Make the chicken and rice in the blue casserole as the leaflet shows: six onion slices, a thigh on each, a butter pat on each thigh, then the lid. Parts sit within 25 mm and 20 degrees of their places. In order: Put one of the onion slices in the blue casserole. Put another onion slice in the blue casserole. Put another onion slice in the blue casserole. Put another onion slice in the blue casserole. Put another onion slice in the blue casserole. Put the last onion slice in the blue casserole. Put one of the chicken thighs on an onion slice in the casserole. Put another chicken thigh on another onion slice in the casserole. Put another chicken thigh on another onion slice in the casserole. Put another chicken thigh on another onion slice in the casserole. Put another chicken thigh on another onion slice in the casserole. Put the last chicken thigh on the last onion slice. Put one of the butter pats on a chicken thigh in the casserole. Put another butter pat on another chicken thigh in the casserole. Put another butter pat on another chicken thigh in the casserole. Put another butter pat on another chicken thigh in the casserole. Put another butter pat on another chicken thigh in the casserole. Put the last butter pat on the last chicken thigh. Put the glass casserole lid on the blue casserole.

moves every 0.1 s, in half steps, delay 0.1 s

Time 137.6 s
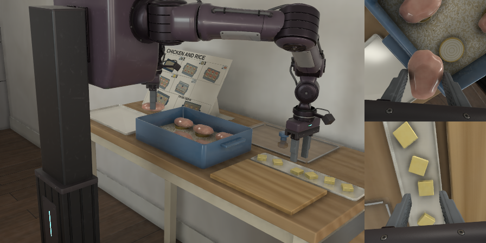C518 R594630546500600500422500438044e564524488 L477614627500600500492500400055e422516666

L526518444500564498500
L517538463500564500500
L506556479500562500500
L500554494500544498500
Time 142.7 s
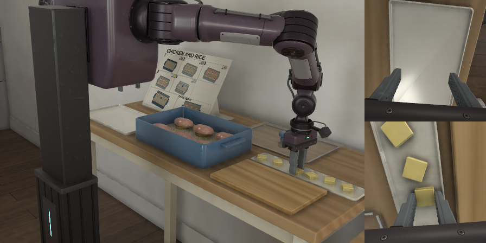C518 R593639546500600500421500439029e565528491 L449607666500600500426500433076e379518657

R492454503
R483428513
R468418528
R451428544500498502500
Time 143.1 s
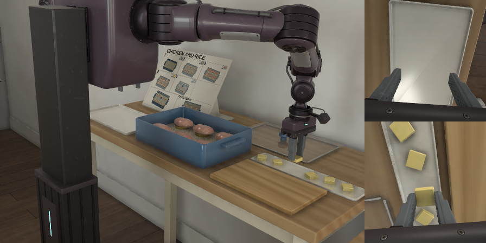C518 R591627549501600500421501439029e564525488 L449607666500600500426500433076e379518657

R438446559
R431464565498498500500e512482547
R427476568498498500500
R425484572500498502500
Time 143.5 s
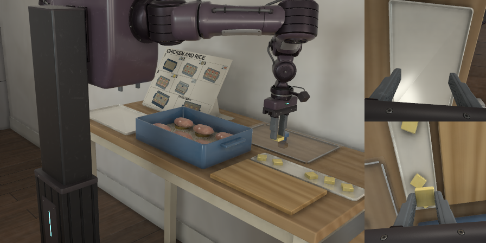C518 R577616562501600500422500437029e565521493 L449607666500600500426500433076e379518657

R423494570
R425498570500498500500e506498574
R425498570e499484588
R425498570502498500500e493482589
